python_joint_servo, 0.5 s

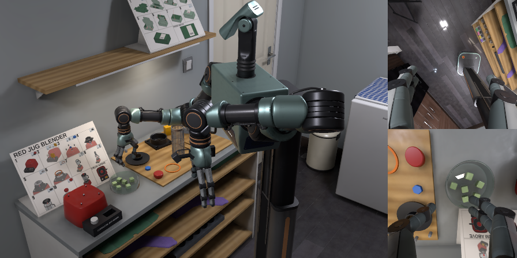R joints 11 34 91 35 -101 -36, 466 -428 119, 0 0 -100, 80 60 0, 62, tips 0 -40 145, 12 38 147, -12 39 147. L joints 13 121 139 -59 76 -48, 314 327 445, 0 0 -100, 0 -100 0, 126, tips 0 75 145, 12 -74 147, -12 -74 147. Torso joints 882. Base. Camera 583 1291 1158, -22 -86 -46, -97 26 -2
right.servo_j([0.184, 0.598, 1.588, 0.605, -1.769, -0.627])
right.gripper.move(0.062)
right.move_thumb(0.000, -0.040, 0.145)
right.move_index(0.012, 0.038, 0.147)
right.move_middle(-0.012, 0.039, 0.147)
left.servo_j([0.231, 2.119, 2.434, -1.028, 1.333, -0.839])
left.gripper.move(0.126)
left.move_thumb(0.000, 0.075, 0.145)
left.move_index(0.012, -0.074, 0.147)
left.move_middle(-0.012, -0.074, 0.147)
torso.move(0.882)
base.move(0.000, 0.000, 0.000)

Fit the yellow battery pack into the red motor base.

right.servo_j([0.195, 0.581, 1.586, 0.586, -1.779, -0.629])
right.move_index(0.012, 0.039, 0.147)
left.servo_j([0.227, 2.076, 2.417, -1.056, 1.365, -0.838])
base.move(-0.070, -0.101, -0.149)
